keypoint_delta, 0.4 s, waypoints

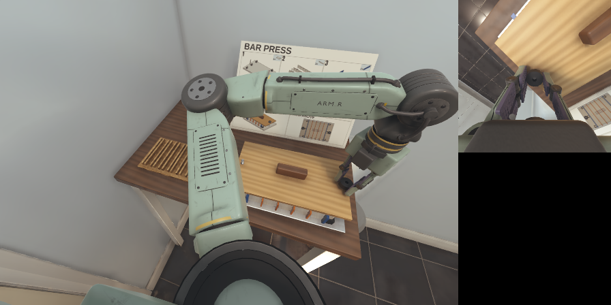R 304 416 257, 0 100 0, -53 0 85, 29. Base. Head 14 50. Camera 1343, 0 76 65, 100 0 0

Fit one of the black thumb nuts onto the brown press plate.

R500500501471500500529500499 B500500500
